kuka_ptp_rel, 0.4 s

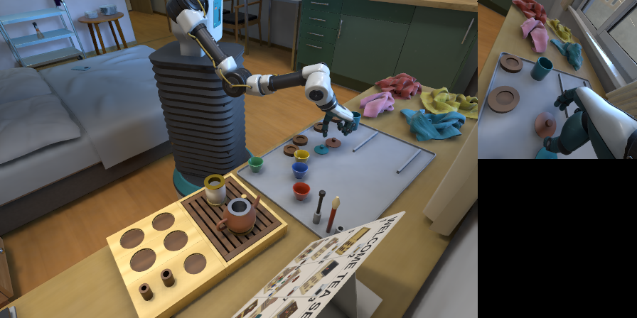R joints 44 12 70 30 -77 -32, 645 -278 59, 0 0 -100, 88 48 0, 61, tips 15 9 124, 23 85 125, 6 85 126, -10 40 66, -22 39 60. Torso joints 261. Base. Camera 597 -1175 631, -27 72 -63, 95 32 -4

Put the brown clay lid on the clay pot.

PTP_REL {A1 0.00, A2 -0.01, A3 -0.86, A4 0.25, A5 0.96, A6 -0.66}
GRIP(53.6)
SET_thumb({thumb_x 0.0, thumb_y 5.8, thumb_z 0.0})
SET_index({index_x 0.0, index_y -5.9, index_z 0.0})
SET_middle({middle_x 0.1, middle_y -5.3, middle_z -0.1})
